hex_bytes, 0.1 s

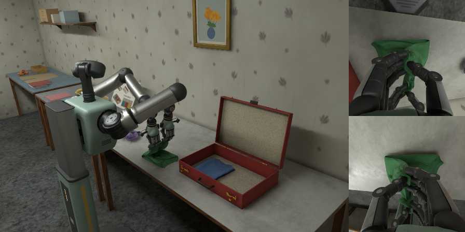R -103 820 1701, -15 98 9, 64 17 -75, 3, tips 0 -7 143, 23 4 145, 0 13 147, -23 4 145. L -187 819 1626, -6 99 16, -64 -16 75, 4, tips 0 9 143, 23 -7 145, 0 -13 147, -23 -6 145. Base. Camera 949, -2 36 93, 100 6 0

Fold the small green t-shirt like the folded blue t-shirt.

80487186781F7FB7FFFFF80080080080080080080080080080080080080678E8647F17F8800FFC800800800800800800800800800800800800800800800
